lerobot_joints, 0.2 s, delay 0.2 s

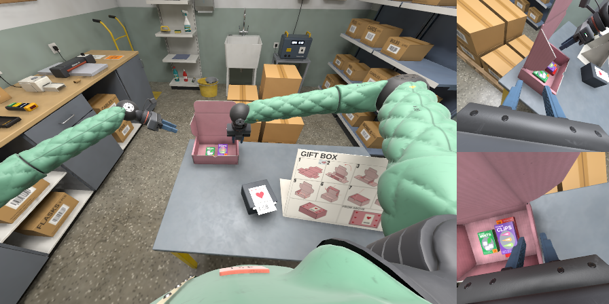R joints 88 50 -106 118 -115 74 -92, 713 -205 109, 25 -6 -97, -24 -97 0, 30. L joints 62 46 -68 96 112 -58 -41, 813 105 171, -1 -79 -61, -97 -14 20, 41. Torso joints 719. Base. Head -13 47. Camera 142 -18 677, 66 -16 -74, -23 -97 0
{"right_j1.pos": 88.4, "right_j2.pos": 49.6, "right_j3.pos": -105.8, "right_j4.pos": 117.7, "right_j5.pos": -115.0, "right_j6.pos": 74.0, "right_j7.pos": -92.4, "right_grip.pos": 27, "left_j1.pos": 62.3, "left_j2.pos": 45.7, "left_j3.pos": -68.5, "left_j4.pos": 95.9, "left_j5.pos": 112.0, "left_j6.pos": -57.5, "left_j7.pos": -41.4, "left_grip.pos": 38, "t1.pos": 719.0, "forward.pos": 0.0, "left.pos": 0.0, "turn_left.pos": 0.0, "pan.pos": -13.4, "tilt.pos": 47.0}

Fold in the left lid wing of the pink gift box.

{"right_j1.pos": 87.8, "right_j2.pos": 49.6, "right_j3.pos": -106.0, "right_j4.pos": 117.6, "right_j5.pos": -115.7, "right_j6.pos": 73.5, "right_j7.pos": -92.1, "right_grip.pos": 27, "left_j1.pos": 58.2, "left_j2.pos": 39.4, "left_j3.pos": -61.6, "left_j4.pos": 85.1, "left_j5.pos": 122.6, "left_j6.pos": -65.8, "left_j7.pos": -65.2, "left_grip.pos": 38, "t1.pos": 718.9, "forward.pos": 0.0, "left.pos": 0.0, "turn_left.pos": 0.0, "pan.pos": -13.4, "tilt.pos": 47.0}
